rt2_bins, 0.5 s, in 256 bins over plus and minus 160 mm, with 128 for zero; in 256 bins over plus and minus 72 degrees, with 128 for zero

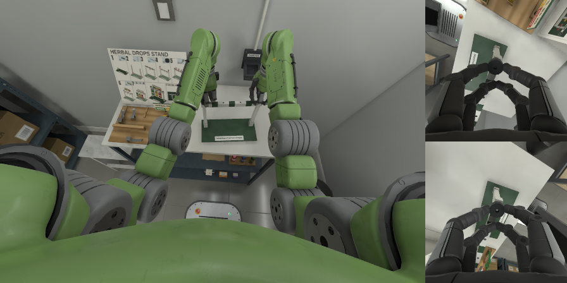R 600 -164 227, 0 0 -100, -90 -44 0, 20, tips 18 -16 146, 18 20 146, -18 4 145, -18 -5 145. L 587 62 226, 0 0 -100, 91 41 0, 20, tips 19 17 146, 18 -19 146, -18 -4 145, -18 5 145. Base. Head 4 63. Camera 98 4 786, 44 3 -90, 7 -100 0

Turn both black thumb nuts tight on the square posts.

0 128 127 128 128 128 128 245 128 128 128 128 128 128 128 128 128 128 128 128 124 126 127 128 128 95 248 128 128 128 128 128 128 128 128 128 128 128 128 128 128 128 128 128
